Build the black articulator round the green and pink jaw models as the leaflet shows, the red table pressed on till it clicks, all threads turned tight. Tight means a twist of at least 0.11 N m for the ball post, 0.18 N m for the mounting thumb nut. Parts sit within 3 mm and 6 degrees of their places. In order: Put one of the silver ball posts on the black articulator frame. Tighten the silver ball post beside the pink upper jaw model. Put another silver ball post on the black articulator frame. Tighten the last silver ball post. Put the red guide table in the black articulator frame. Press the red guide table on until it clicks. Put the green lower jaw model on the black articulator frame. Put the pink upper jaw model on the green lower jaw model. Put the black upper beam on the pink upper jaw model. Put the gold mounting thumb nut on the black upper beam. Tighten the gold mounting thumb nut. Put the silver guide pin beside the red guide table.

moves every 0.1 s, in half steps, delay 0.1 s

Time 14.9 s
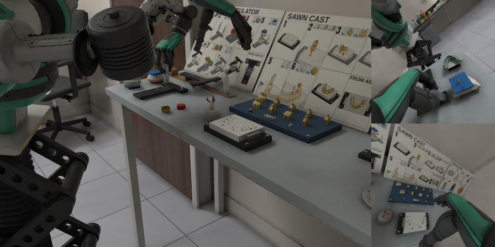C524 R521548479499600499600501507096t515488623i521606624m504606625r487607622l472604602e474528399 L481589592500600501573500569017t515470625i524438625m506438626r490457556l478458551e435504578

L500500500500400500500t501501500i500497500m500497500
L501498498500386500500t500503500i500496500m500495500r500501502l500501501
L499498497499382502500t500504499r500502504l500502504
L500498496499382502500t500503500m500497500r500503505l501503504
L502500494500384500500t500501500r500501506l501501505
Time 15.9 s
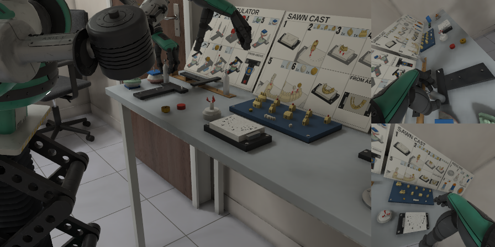C524 R521548479499600499600501507096t515488623i521606624m504606625r487607622l472604602e474528399 L481590592499600499410500544028t515475625i524432625m506432625r490460565l478461558e403486580

L500500500504382502500r500500501l501500501
L499500502503384503500
L499498502503384503500e539466457
L499500502504384502500e527494487
L498500499503384503500e510532530
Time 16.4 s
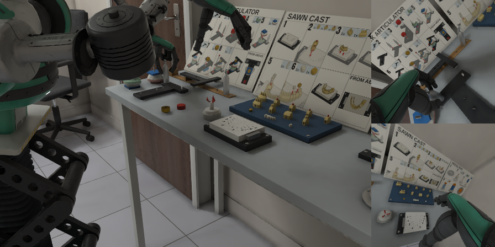C524 R521548479499600499600501507096t515488623i521606624m504606625r487607622l472604602e474528399 L482589592501600499416500446027t515474625i524432625m506432626r490460566l479461559e407477571

L498502499500384504500e505568562
L497500501500384504500e529570555
L497500503502382505500
L499498502503382503500e584530495
L501498498501382503500e580536494
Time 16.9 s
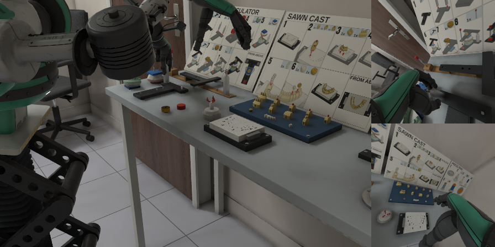C524 R521548479499600499600501507096t515488623i521606624m504606625r487607622l472604602e474528399 L481589593500600500503500400027t515474625i524432625m506432626r490460566l479461559e417490580

L503498499501386503500e567544499
L500500500499402502500
L500500500499424502500
L500498500499456502500
hold
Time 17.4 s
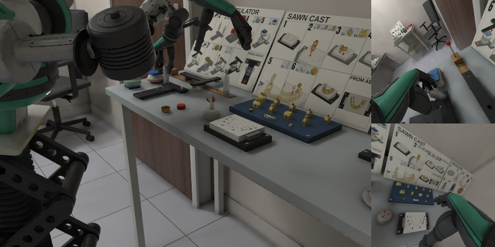C524 R521548479499600499600501507096t515488623i521606624m504606625r487607622l472604602e474528399 L481589592500600500576500435027t515474625i524432625m506432626r490460566l479461559e429497579

L501500498500498500500
L501500498
hold
Lt500494500i500505500m500505500
L502498501500502500500
